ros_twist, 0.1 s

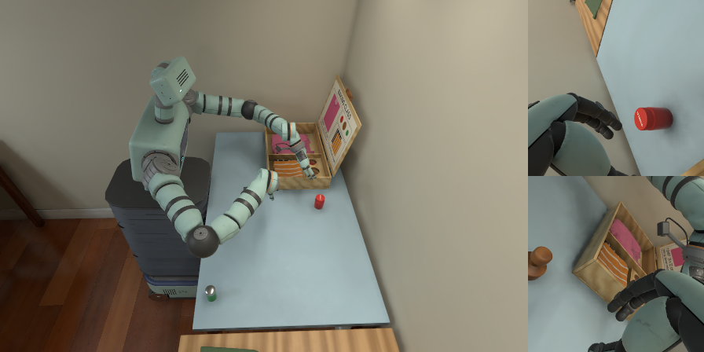R 482 -167 157, 15 2 -99, 23 97 6, 36, tips 12 15 105, 18 64 105, 3 64 105. L 645 -30 142, 48 12 -87, -24 97 1, 54, tips 12 -6 104, 18 -73 105, 3 -73 105. Base. Camera 409 -979 1042, 3 72 -70, 100 -2 2

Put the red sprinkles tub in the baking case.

right_twist: {linear: {x: -0.026, y: -0.195, z: 0.003}, angular: {x: 0.08, y: -0.02, z: -0.19}}
right_gripper: {position: 0.040}
right_thumb: {thumb_x: 0.000, thumb_y: 0.000, thumb_z: 0.000}
right_index: {index_x: 0.000, index_y: 0.012, index_z: 0.000}
right_middle: {middle_x: 0.000, middle_y: 0.000, middle_z: 0.000}
left_twist: {linear: {x: 0.027, y: -0.095, z: -0.017}, angular: {x: 0.04, y: -0.20, z: 0.16}}
left_gripper: {position: 0.058}
left_thumb: {thumb_x: 0.000, thumb_y: 0.000, thumb_z: 0.000}
left_index: {index_x: 0.000, index_y: 0.000, index_z: 0.000}
left_middle: {middle_x: 0.000, middle_y: -0.010, middle_z: 0.000}
cmd_vel: {linear: {x: 0.000, y: 0.000}, angular: {z: 0.00}}
